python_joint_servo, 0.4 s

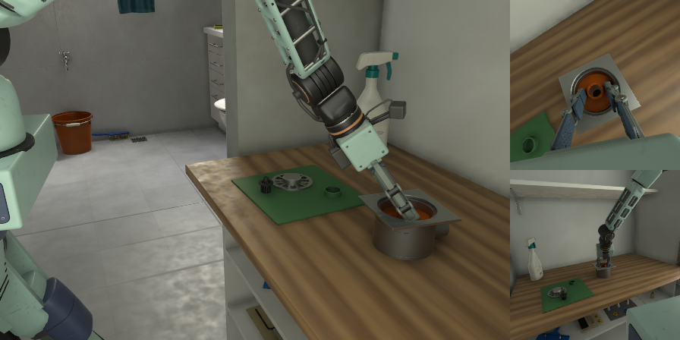R joints 22 57 34 100 68 -30 105, 690 2 81, 57 -11 -81, -18 -98 0, 45. Torso joints 378. Camera 274 -663 449, 20 91 -37, 98 -22 -1
arm.servo_j([0.383, 0.988, 0.599, 1.752, 1.181, -0.528, 1.828])
arm.gripper.move(0.045)
torso.move(0.378)

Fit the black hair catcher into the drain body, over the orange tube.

arm.servo_j([0.383, 0.880, 0.617, 1.774, 1.482, -0.469, 1.526])
